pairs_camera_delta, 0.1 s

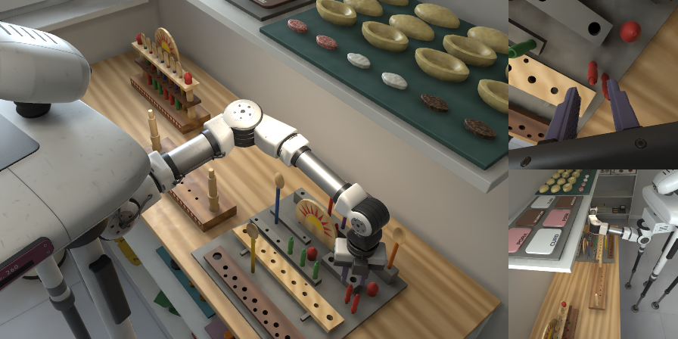R 236 261 1147, -1 73 69, 99 9 -8, 32. Base. Camera 1101, 0 -72 -69

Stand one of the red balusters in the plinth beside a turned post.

position x=+0 y=+2 z=+3 rotation rx=+0.0 ry=+0.1 rz=-0.1 | base forward=+0 left=+0 turn_left=+0.0
